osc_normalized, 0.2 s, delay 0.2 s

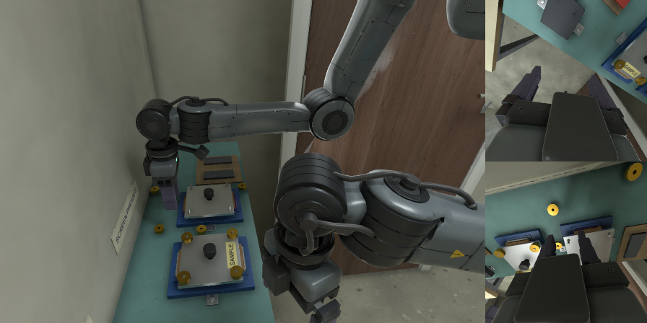R 468 -420 90, -1 0 -100, -37 -93 1, 45. L 390 -42 129, 0 0 -100, 0 -100 0, 94. Base. Camera 557 123 517, -40 -75 -53, -88 47 -1

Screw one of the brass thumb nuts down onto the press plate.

[0.040, 0.008, -0.142, 0.000, 0.000, 0.000, 0.04, 0.000, 0.000, 0.000, 0.000, 0.000, 0.000, -1.00, 0.000, 0.000, 0.000]
